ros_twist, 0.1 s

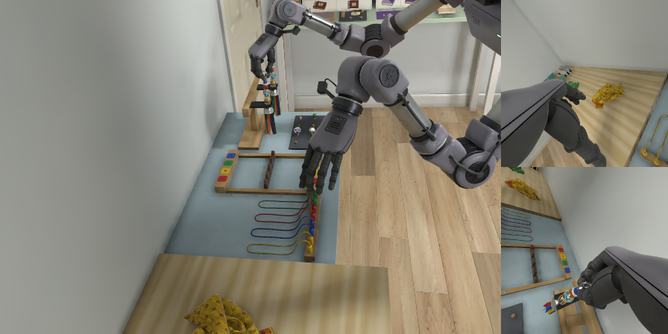R 618 -395 273, 0 0 -100, 88 47 0, 3, tips 13 38 124, 21 57 125, 5 54 125, -12 43 56, -28 40 51. L 560 266 330, 9 0 -100, -67 -74 -6, 96, tips 15 12 123, 26 -105 124, 5 -106 125, -16 -106 122, -40 -102 103. Base. Camera 712 1066 934, 0 -82 -58, -99 8 -11

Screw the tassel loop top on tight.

right_twist: {linear: {x: 0.003, y: 0.008, z: -0.008}, angular: {x: 0.01, y: 0.00, z: -0.39}}
right_gripper: {position: 0.000}
right_thumb: {thumb_x: 0.000, thumb_y: 0.000, thumb_z: 0.000}
right_index: {index_x: 0.000, index_y: 0.000, index_z: 0.000}
right_middle: {middle_x: 0.000, middle_y: 0.000, middle_z: 0.000}
right_ring: {ring_x: 0.000, ring_y: 0.000, ring_z: 0.000}
right_little: {little_x: 0.000, little_y: 0.000, little_z: 0.000}
left_twist: {linear: {x: 0.000, y: 0.000, z: 0.000}, angular: {x: 0.00, y: 0.00, z: 0.00}}
left_gripper: {position: 0.096}
left_thumb: {thumb_x: 0.000, thumb_y: 0.000, thumb_z: 0.000}
left_index: {index_x: 0.000, index_y: 0.000, index_z: 0.000}
left_middle: {middle_x: 0.000, middle_y: 0.000, middle_z: 0.000}
left_ring: {ring_x: 0.000, ring_y: 0.000, ring_z: 0.000}
left_little: {little_x: 0.000, little_y: 0.000, little_z: 0.000}
cmd_vel: {linear: {x: 0.000, y: 0.000}, angular: {z: 0.00}}
